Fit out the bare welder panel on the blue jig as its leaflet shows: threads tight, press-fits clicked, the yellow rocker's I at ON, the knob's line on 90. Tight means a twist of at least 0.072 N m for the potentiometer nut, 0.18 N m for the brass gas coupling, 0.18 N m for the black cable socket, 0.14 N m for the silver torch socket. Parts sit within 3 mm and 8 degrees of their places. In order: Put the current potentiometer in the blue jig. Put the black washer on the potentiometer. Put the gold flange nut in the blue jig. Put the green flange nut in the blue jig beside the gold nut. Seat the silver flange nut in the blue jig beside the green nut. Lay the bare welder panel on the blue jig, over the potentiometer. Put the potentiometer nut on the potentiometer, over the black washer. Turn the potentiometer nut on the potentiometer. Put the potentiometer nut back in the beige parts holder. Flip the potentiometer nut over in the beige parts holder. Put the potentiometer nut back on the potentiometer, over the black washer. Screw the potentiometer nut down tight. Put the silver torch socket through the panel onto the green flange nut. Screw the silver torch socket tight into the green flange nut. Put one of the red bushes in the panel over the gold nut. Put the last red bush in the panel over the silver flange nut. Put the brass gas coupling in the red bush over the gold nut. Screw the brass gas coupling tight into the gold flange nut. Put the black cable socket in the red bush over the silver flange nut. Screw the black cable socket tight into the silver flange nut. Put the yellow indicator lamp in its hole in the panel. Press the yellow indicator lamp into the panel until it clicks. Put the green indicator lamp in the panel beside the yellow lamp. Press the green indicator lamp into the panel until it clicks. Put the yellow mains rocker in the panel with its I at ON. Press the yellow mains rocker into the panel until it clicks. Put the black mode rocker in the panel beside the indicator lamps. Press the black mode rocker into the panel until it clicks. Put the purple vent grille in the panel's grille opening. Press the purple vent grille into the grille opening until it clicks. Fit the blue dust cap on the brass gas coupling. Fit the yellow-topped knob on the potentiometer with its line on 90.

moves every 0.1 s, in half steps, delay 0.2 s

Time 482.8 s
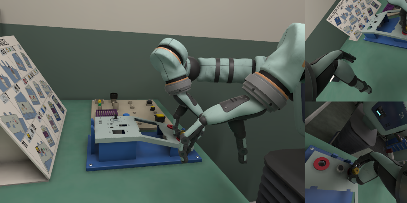C517 R525564383476597494595522479024t513522604i520558605m505559605e536531454 L529549333500600500600500498081t513510603i517412605m503412605e582498263

R502498502476600495500t500511497
R502498502472606493500t501513497i500494499m499492498
R502498502472606493500t502515496m499491497e541532569
R500498502472606493500i499493498
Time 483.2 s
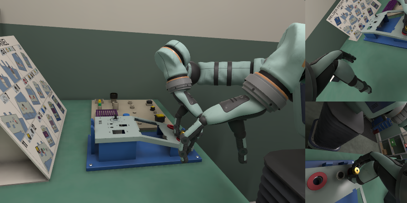C517 R525564383476597495573515434024t512522604i520558605m506559605e540537464 L529549333500600500600500498081t513510603i517412605m503412605e582498263

R500498502473606495500e530516547
R502498502473606495500
R502498500472606493500
R502498500472606493500e492516479
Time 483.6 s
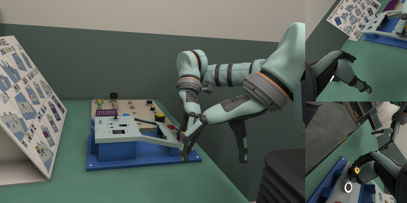C517 R525564383476597495512498401023t513523604i520558605m505559605e547541477 L529549333500600500600501498081t513510603i517412605m503412605e582498263

R502498502473608495500
R502498502474608495500
R502498502476602493500
R502498500478596494500t499514496
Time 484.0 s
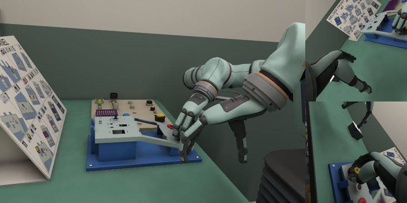C517 R525564382477597494429479433023t514523604i520558605m505559605e546544473 L529549333500600500600500498081t513510603i517412605m503412605e582498263

R500496502485572499500e466440433
R500496502494534501500
Rt498512497i499494499m500492498
Rt498514496i499494499
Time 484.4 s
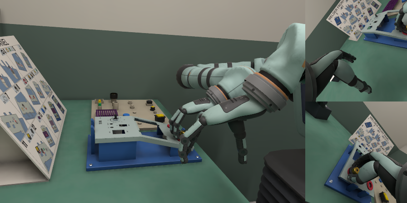C517 R525564382476597494403476497023t514523604i520558605m505558605e537536457 L529550333500600500600500498081t513510603i517412605m503412605e582498263

Rt498515495
Ri499493498m500492497
R503494504t499508498i500497499m500496499
R505488505502496500500t501500500i500501500m500499500
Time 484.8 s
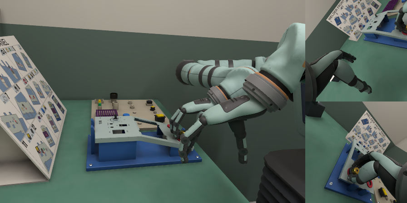C517 R525564382476597494403476501023t513522604i520557605m505558605e537534456 L529549333500600500600500498081t513510603i517412605m503412605e582498263

R505488503504484501500t500499500m500501500
R505490503509468502500t500498500i500502500m500502499
R505494503515444501500t500498500i500502500m500502500
R505498503519420504500t500498500i500503500m500503500
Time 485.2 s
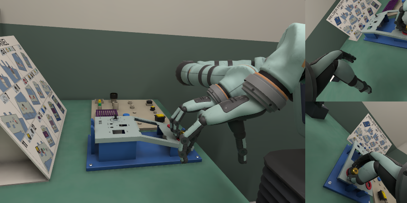C517 R525563382476597494403476492026t514520605i520559605m505559606e537535457 L529549333500600501600500498081t513510603i517412605m503412605e582498263

R503498504522406508500t500498500i500503500
R500496502522400508500i500502500
R500496500522400506500
R500496500522400506500t499498500i500499500
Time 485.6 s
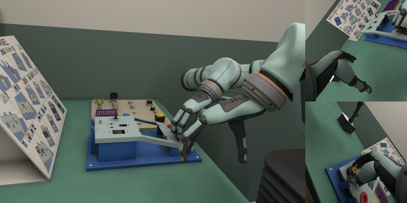C517 R526563383477597495427479435031t514518605i520562605m505562606e544544470 L529549333500600500600500498081t513510603i517412605m503412605e582498263

R500496500522400506500e504494509
R500496500524400505500t499499500
R502496500524400505500
R502494500523402503500e472492453
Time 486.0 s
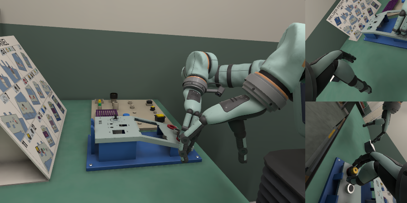C517 R525563383476597495494493400033t513517605i520562605m505562606e548542478 L529549333500600500600500498081t513510603i517412605m503412605e582498263

R502496500523400503500
R502496500524400505500
R502496500526400505500
R502496498526400505500i500501500
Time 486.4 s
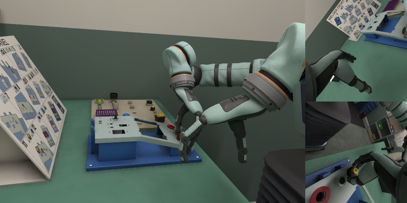C517 R525563383476597494563511423032t513517605i520562605m505562606e542539469 L529549333500600500600500498081t513510603i517412605m503412605e582498263

R502498498519424504500
R500504498511464504500
R500506500
hold
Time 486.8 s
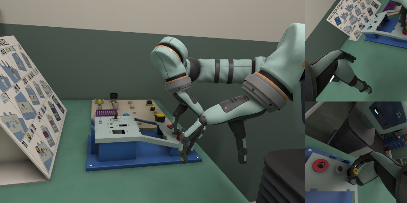C517 R525563383476597493595521477033t513517605i520562605m505562606e536532455 L529550333500600500600500498081t513510603i517412605m503412605e582498263

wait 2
Rt500503500i500498500m500497500
Rt500508500i500492500m500491500
Rt500504500i500495500m500496500
Rt500505499i499498500m500498499
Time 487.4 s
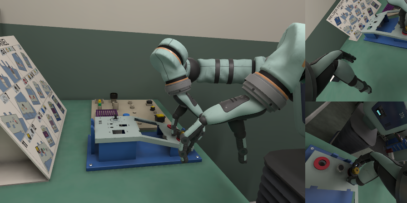C517 R525564383476597494595522478032t513517605i520562605m505562606e536532453 L529549333500600500600500498081t513510603i517412605m503412605e582498263

Rt501510497i499498499m500496497
Rt501514496i499496498m500494497
R502496502498508498500i499495499
R504496501489544496500t501513497i499493499m500492498
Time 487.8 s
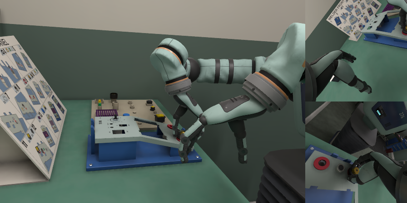C517 R525564383476597494595522478025t513521604i520559605m505559605e536532453 L529549333500600500600500498081t513510603i517412605m503412605e582498263

R504496501479584496500
R505498503474604495500t501514496i499493498m500491497e533548571
R503498504472608493500t501515496
R502498502472606493500
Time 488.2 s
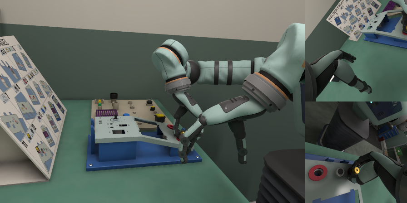C517 R525564383476597495583518447023t513522604i520558605m505558605e538536460 L529550333500600501600500498081t513510603i517412605m503412605e582498263

R502496502472606493500
R502496502472606493500e529516543
R502498502473606495500
R502498502473606495500
